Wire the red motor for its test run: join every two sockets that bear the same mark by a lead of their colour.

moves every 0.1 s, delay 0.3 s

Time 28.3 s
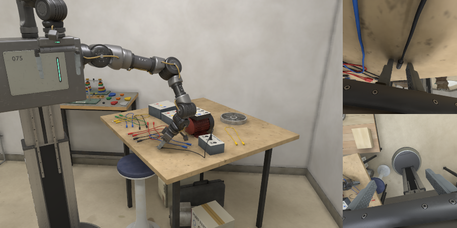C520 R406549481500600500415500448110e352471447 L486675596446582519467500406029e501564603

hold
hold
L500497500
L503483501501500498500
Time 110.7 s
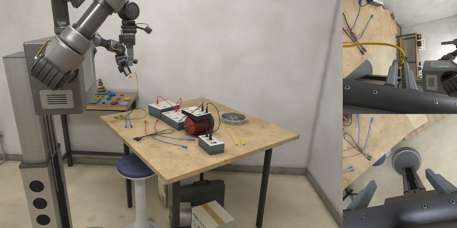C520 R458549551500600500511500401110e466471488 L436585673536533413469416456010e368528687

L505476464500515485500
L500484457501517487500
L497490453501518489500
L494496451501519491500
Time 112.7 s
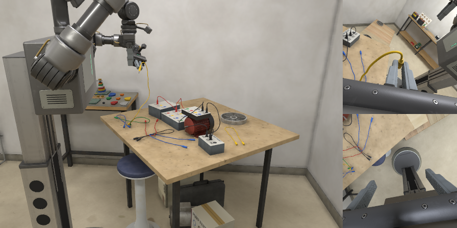C520 R458549551500600500511500401110e466471488 L457572650529539413417465457010e371533688

L540544527510482501500
L541548523510482501500
L540550522509481500500
L539549521509481500500
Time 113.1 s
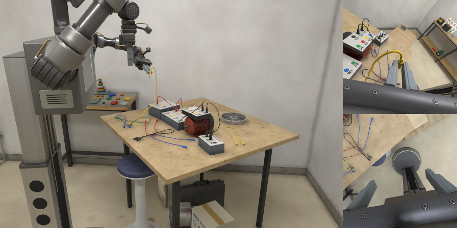C520 R458549551500600500511500401110e466471488 L472584665550548428430474434010e374535689

L539549521508480499500
L539549521508480499500
L539549521507481498500
L539548520506481498500
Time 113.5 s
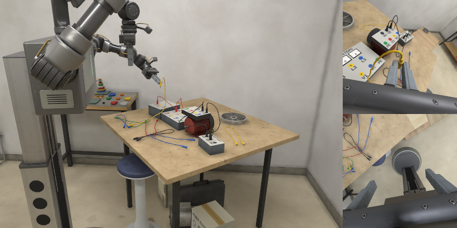C520 R458549551500600500511500401110e466471488 L487602674565556448448483416010e383540690

L538549519505482498500
L536549519505483498500
L533549519505485498500e537533490
L528543516504487498500e534531489
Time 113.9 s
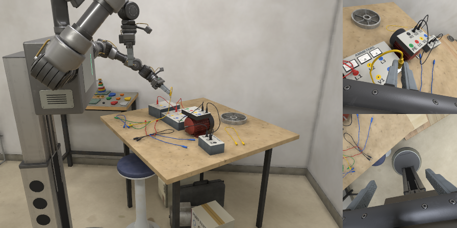C520 R458549551500600500511500401110e466471488 L502621683576559472471492405010e394548691

L523535513503491498500e528526489
L513521507502495499500
L505509502
L500501499
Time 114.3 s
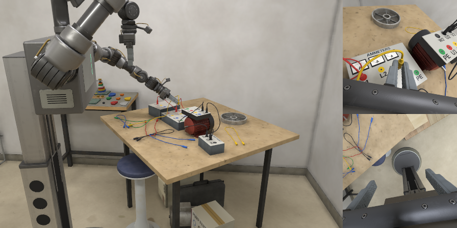C520 R458549551500600500511500401110e466470488 L515639691581558491490498401010e408561687

hold
hold
hold
hold
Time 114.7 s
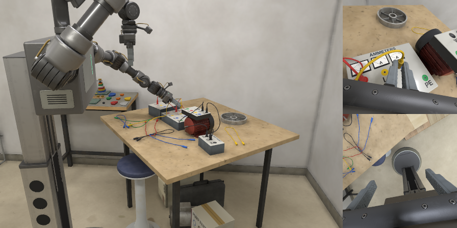C520 R458549551500600500511500401110e466471488 L518644693582557495495500400010e412565686

L501500500
L501500500
hold
hold
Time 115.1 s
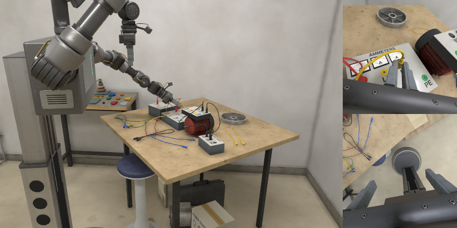C520 R458549551500600500511500401110e466471488 L518644692582557495495500400010e413565686

L500504508
L499508517
L498511522501500500500
L498510520
L499510513
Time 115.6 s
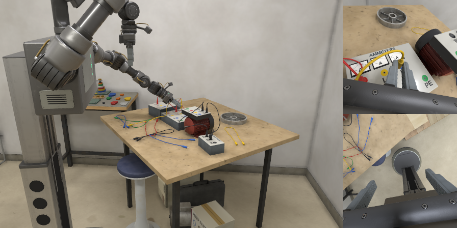C520 R458549551500600500511500401110e466471488 L519645693582557495495499400010e413565685

L500510505
L500511499
L500510499
L500508500
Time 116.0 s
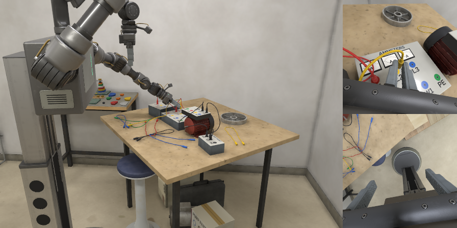C520 R458549551500600500511500401110e466471488 L518649701582557496494500400010e415569684

L501507500
L501506500
L502506499
L501508499
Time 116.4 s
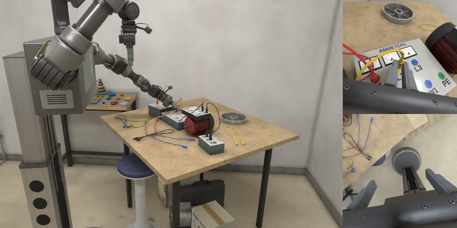C520 R458549551500600500511500401110e466471488 L518653701582557496495500400010e417572682

L500511499
L500515499
L500518499
L500518500
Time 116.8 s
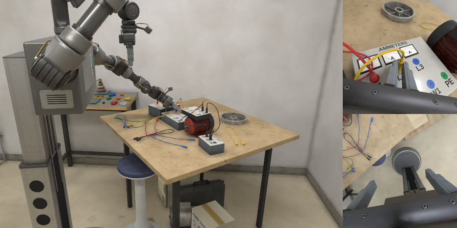C520 R458549551500600500511500401110e466471488 L519655701582557496495500400010e418574681

L500515500
hold
hold
L500506499
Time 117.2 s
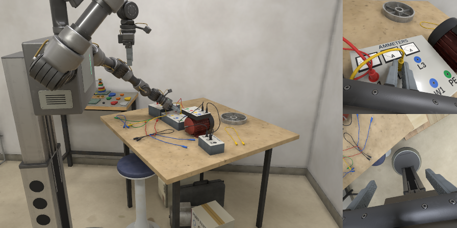C520 R457549551500600500511500401110e466471488 L518658701583555496495501400010e419578679

L500501499500500503516
L501500499
L501499499
L501499499
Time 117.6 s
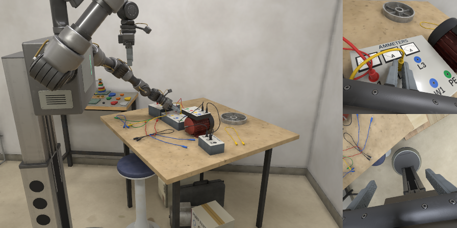C520 R457549551500600500511500401110e466471488 L518658701583556496495501400010e419578679

hold
hold
L498498500
L489487500500500501500
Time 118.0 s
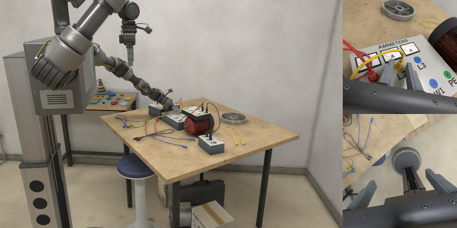C520 R458549551500600500510500401110e466471488 L519658701582557496495501400026e419576680

L477475499500501501503
L465466496502504503500
L457468490503507505500
L451473485504510507500
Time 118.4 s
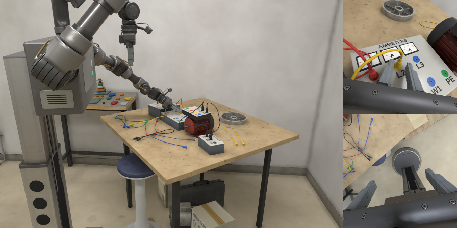C520 R458549551500600500510500401110e466471488 L517655701582557496495501400026e417574681

L447482480504513509500
L447490477504515510500
L446495476504516510500
L444501475504516510500
